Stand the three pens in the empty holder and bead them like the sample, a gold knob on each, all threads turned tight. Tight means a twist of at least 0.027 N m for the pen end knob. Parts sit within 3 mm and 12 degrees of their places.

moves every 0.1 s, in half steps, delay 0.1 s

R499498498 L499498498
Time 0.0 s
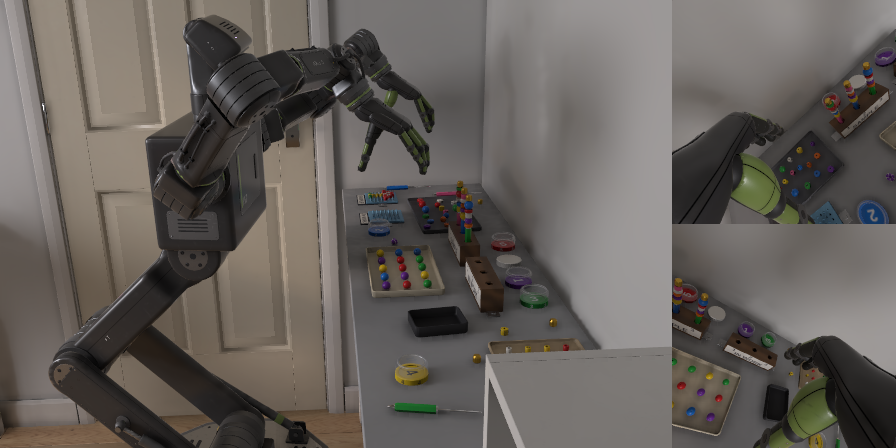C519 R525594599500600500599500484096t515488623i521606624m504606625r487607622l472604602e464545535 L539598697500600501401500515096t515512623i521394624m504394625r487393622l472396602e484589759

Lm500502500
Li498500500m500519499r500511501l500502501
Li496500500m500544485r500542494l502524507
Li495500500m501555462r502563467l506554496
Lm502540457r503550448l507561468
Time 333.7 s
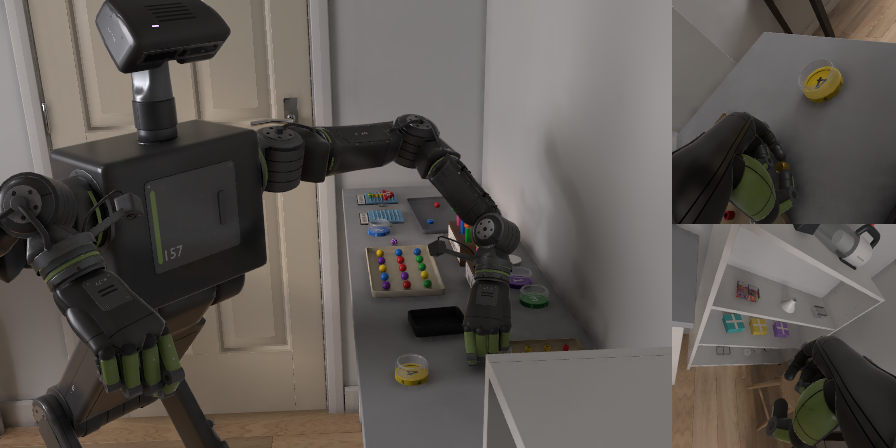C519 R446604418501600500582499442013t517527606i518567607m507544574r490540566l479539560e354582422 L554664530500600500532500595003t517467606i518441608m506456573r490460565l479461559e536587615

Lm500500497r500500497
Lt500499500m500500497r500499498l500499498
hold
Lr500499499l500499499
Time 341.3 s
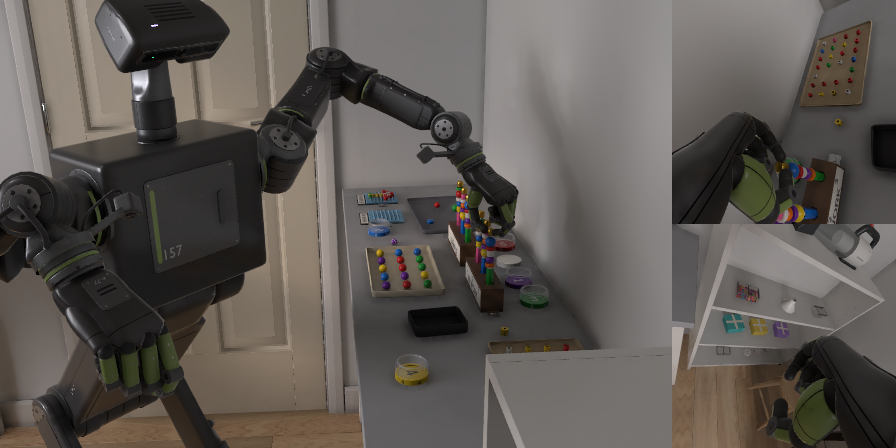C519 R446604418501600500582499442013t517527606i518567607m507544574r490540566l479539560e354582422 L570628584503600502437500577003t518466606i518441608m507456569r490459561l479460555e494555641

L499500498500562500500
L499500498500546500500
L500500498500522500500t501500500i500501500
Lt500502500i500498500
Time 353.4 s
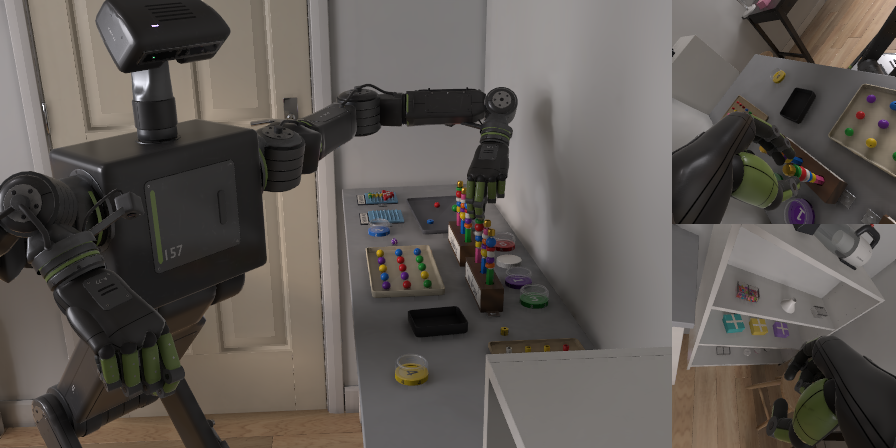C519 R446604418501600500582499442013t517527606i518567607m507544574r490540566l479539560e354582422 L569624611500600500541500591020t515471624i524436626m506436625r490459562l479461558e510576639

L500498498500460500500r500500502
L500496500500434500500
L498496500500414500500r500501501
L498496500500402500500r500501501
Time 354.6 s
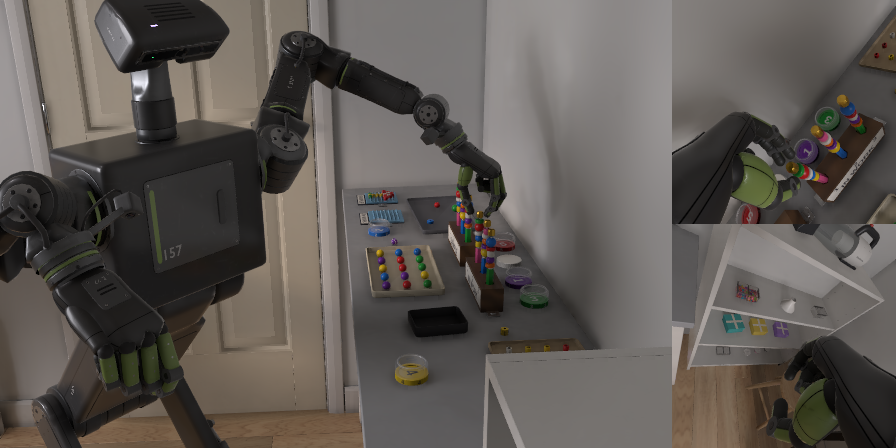C519 R446604418501600500582499442013t517527606i518567607m507544574r490540566l479539560e354582422 L570623612499600501404499529020t515471624i524436626m506436625r490460566l478461559e480547640

L501498496499462498500
L501498496500464500500e542424424
L499500496500466502500e531456450
L501500496498464501500e507498496
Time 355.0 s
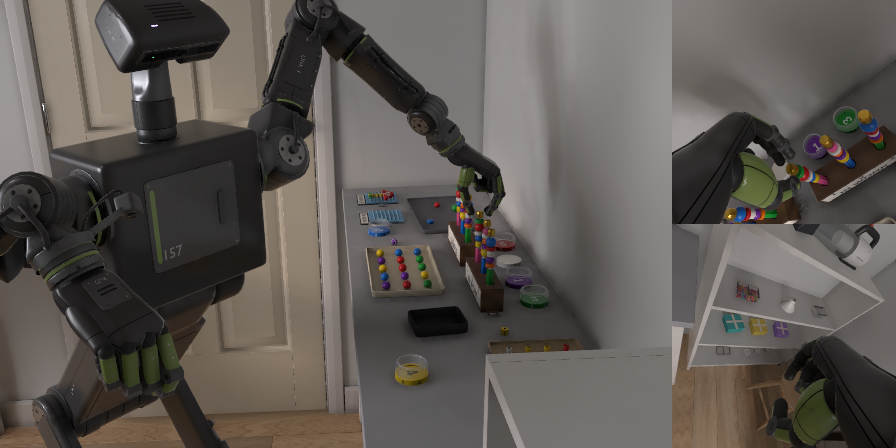C519 R446604418501600500582499442013t517527606i518567607m507544574r490540566l479539560e354582422 L569623611500600501400500500020t515471624i524436626m506436625r490460566l478461559e488527624

L500500500498448501500e494528530
L501500502498432500500
L501498502500420498500
L502498500500408500500
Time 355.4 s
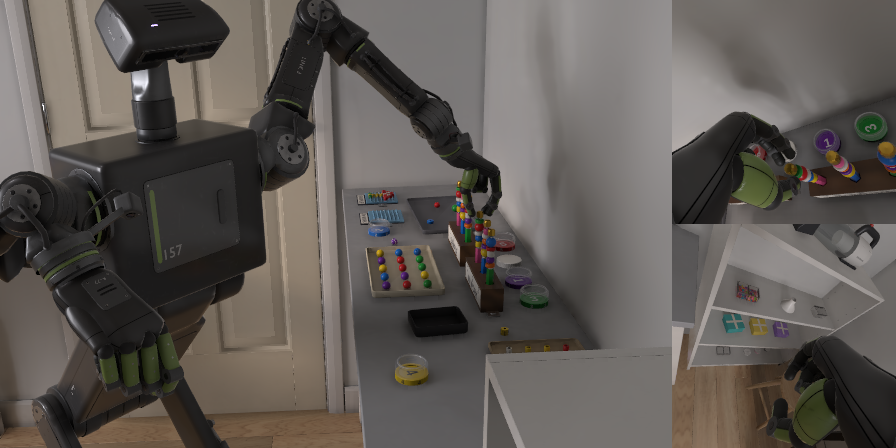C519 R445604418501600500582499442013t517527606i518567607m507544574r490540566l479539560e354582422 L570623612500600499409500458020t515471624i524436626m506436625r490460566l478461559e490529626

L503498497500402500500
L502500499500402500500e576510470
L500502500500406502500t500495500i500506500m500505500
L498500500500420502500
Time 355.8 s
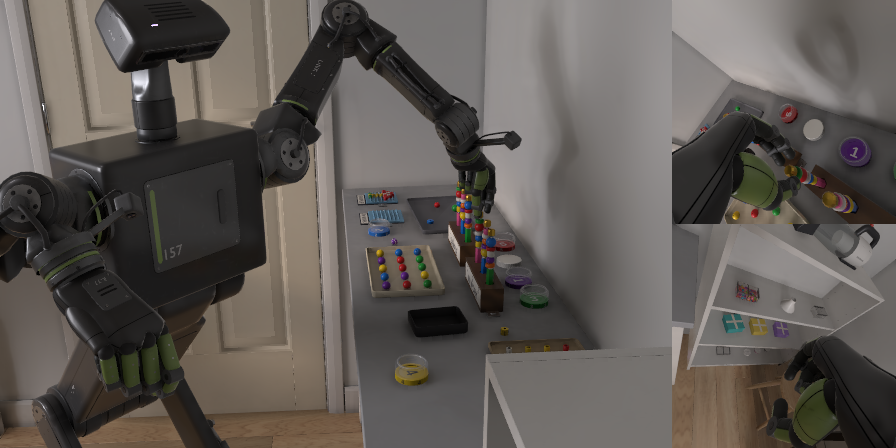C519 R446604418501600500582499442013t517527606i518567607m507544574r490540566l479539560e354582422 L570623612501600500460500408020t515471624i524436626m506437625r490460566l478461559e503531622

L498500500500442500500t500495500i500507500m500506500
L500498500500472500500t500495500i500507500m500506500
L500498500500502500500t500497500i500506500m500506500
L498498500500534500500i500503499m500502499
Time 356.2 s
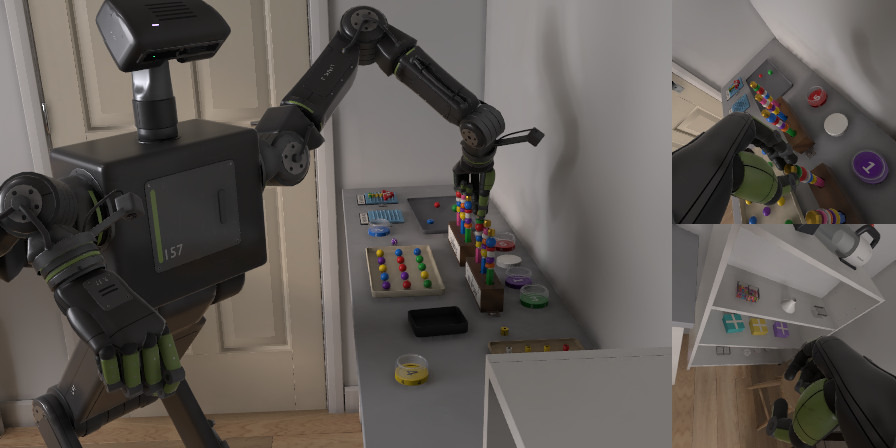C519 R446604418501600500582499442013t517527606i518567607m507544574r490540566l479539560e354582422 L570623612500600500494500400008t515466625i524444626m506443626r490460566l478461559e512535619

L498498500500562500500t500490497i499504498m500503498r500500499l501500499
L498498500500584500500t501483494i498506497m499506496r500500497l501500497
L498498500500594500500t501481493i498508497m499508496e430480523
L498498500500598500500r500500497l501500497
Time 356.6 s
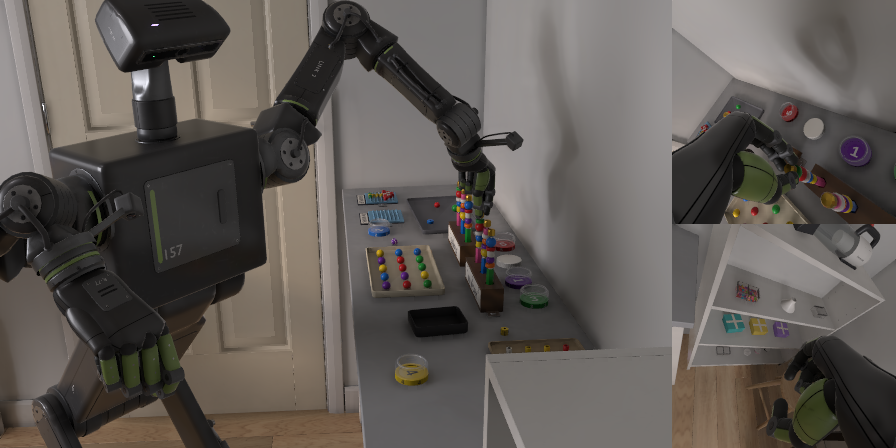C519 R446604418501600500582499442013t517527606i518567607m507544574r490540566l479539560e354582422 L570623611500600499446500416005t516464624i524445626m506444626r490460564l479461557e504532623

L498498500500596500500t501483494i498510497m500509496r500500497l500500498
L498498500500588498500i497510496l500500498
L499498498500582500500r500500497l500500498
L500498498500566500500e488478482
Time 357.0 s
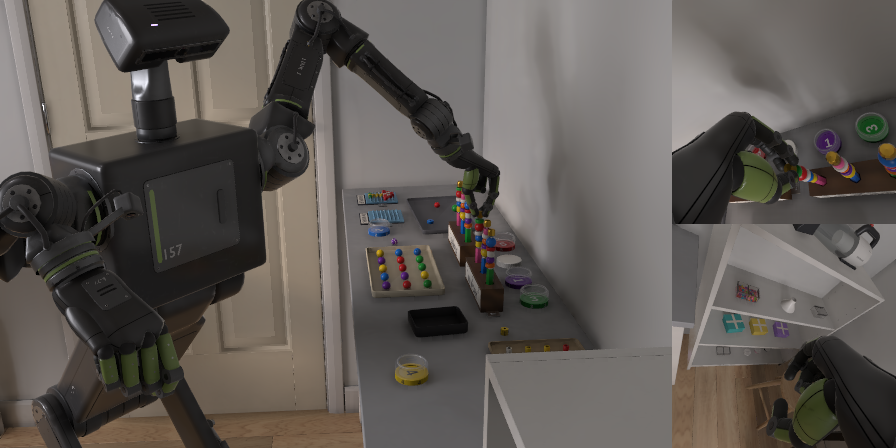C519 R446604418501600500582499442013t517527606i518567607m507544574r490540566l479539560e354582422 L569624611499600500404499471004t516464624i524446626m506444626r490460560l479461555e490530628

L502496499500548498500r500499497l500499498
L504496501501540496500e481522524
L502498500500538498500
L500500502502538500500r499499499l500499499
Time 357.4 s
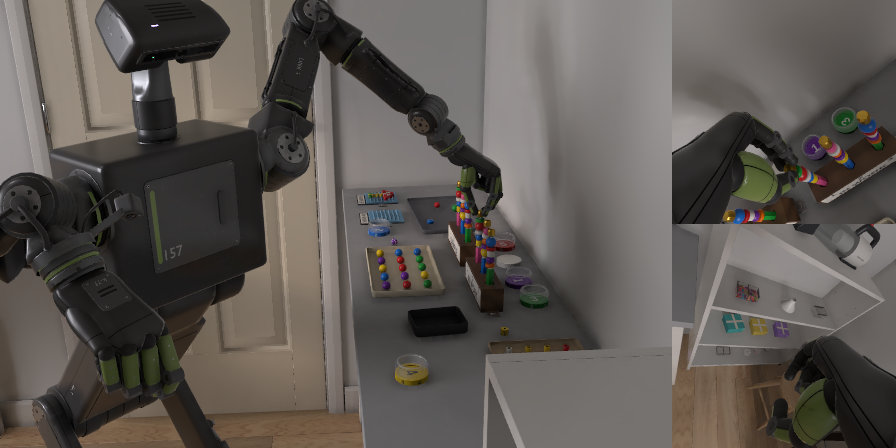C519 R446604417501600500582499442013t517527606i518567607m507544574r490540566l479539560e354582422 L570623611500600500400500508004t516464624i524446626m506444626r490459557l479460552e486530628

L498500501502548500500
L498500500502560500500t500487496i498507498m500508497l500499499
L501502496500566500500t500488496m500507497r500499499
L501502496500578500500
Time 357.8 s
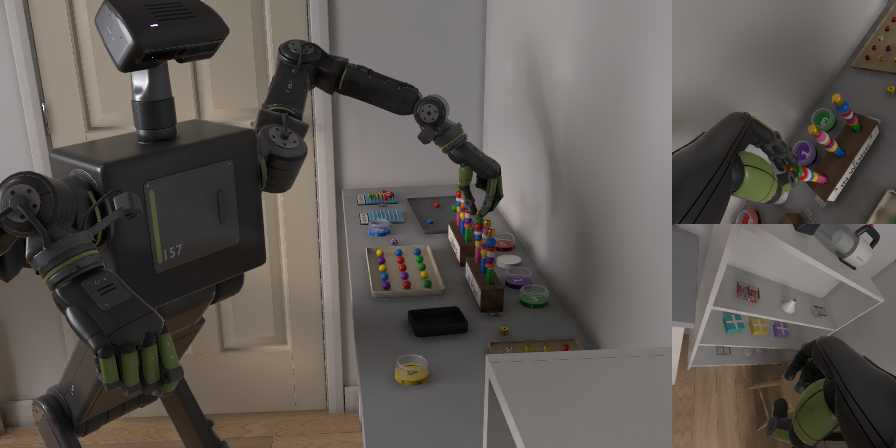C519 R446604418501600500582499442013t517527606i518567607m507544574r490540566l479539560e354582422 L569623612500600500411500546005t516464624i524445626m506444626r490458557l478459551e479551643

L501500496502592500500t500487495r500499499
L501502496502598500500t500485495i498508497m499508496
L500502498502600500500t500483494i498509496m499509495
L499502498502600500500t501482494
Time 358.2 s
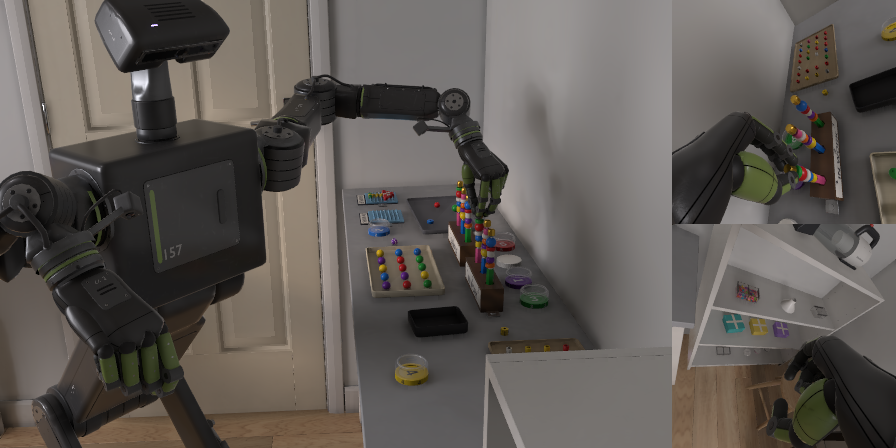C519 R446604418501600500582499442013t517527606i518567607m507544574r490540566l479539560e354582422 L569623611500600499461501592005t516464624i524446626m506444626r490457556l478458551e487571647

L499500498502598500500
L499500498502588500500e576498468
L499500498502572500500
L498500500504544501500
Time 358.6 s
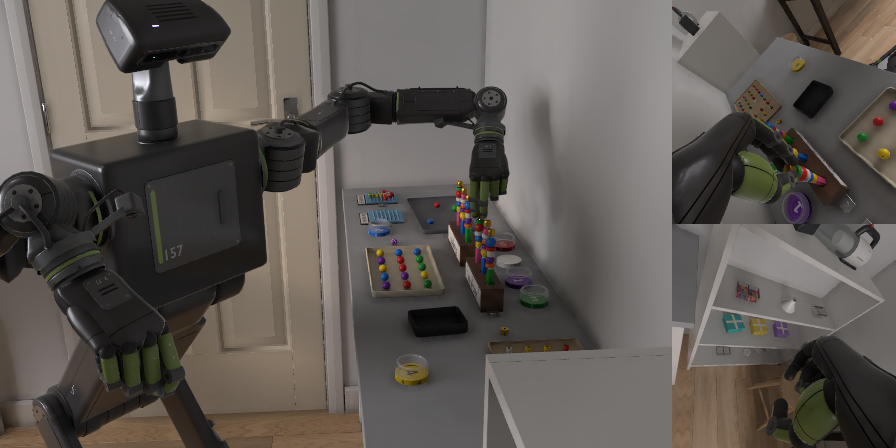C519 R446604418501600500582499442013t517527606i518567607m507544574r490540566l479539560e354582422 L569623611500600499529501596004t515464624i524446625m506444625r490457556l478458551e505575641

L500500500502516500500
hold
L498500500
Lt500485495i498507497m500508496
Lt500494498i499503499m500503499
